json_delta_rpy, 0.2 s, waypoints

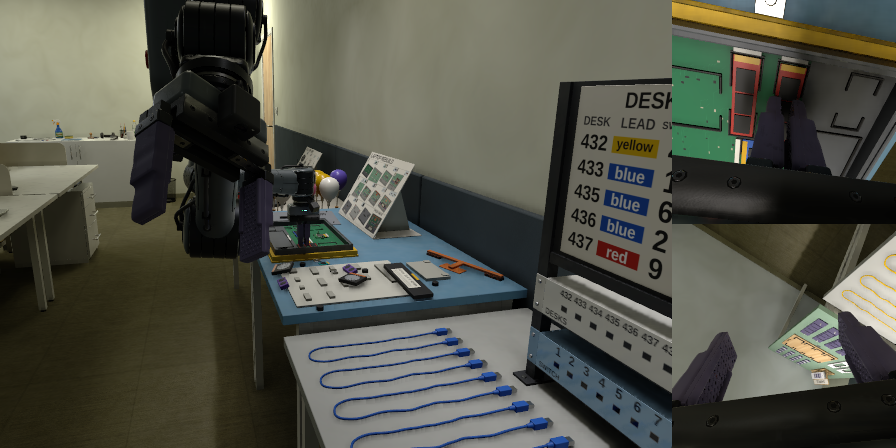R -13 -706 389, -10 -67 -74, 75 43 -49, 94. L 298 384 41, 0 0 -100, -100 0 0, 9. Base. Camera -19 -1100 490, 27 93 -25, 96 -27 1

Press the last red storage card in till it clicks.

{"right": {"position": {"x": -0.2, "y": -0.4, "z": 0.3}}, "left": {"position": {"x": -0.3, "y": -0.5, "z": -2.2}, "rotation": {"roll": 0.4, "pitch": -0.2, "yaw": -0.2}, "grip": 0.08}, "base": {"forward": 0.2, "left": -0.4, "turn_left": 0.0}}
